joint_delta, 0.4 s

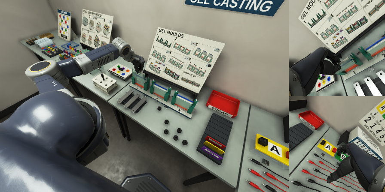R joints 80 66 -63 111 62 -87 17, 452 -359 203, 0 0 -100, 100 0 0, 96, tips 15 -12 123, 21 106 124, 4 106 125, -13 107 122, -28 104 102. L joints 74 86 -88 82 75 -54 10, 560 447 163, 3 9 -100, -100 -1 -3, 0, tips 15 -41 124, 24 -53 125, 6 -53 125, -10 -42 56, -22 -42 51. Torso joints 558. Base. Head 37 49. Camera 95 47 616, 52 40 -75, 60 -80 0

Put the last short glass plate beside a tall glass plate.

L496488502490501515478500t501487495i499506498m499507497r500500501l501501501 B500500500
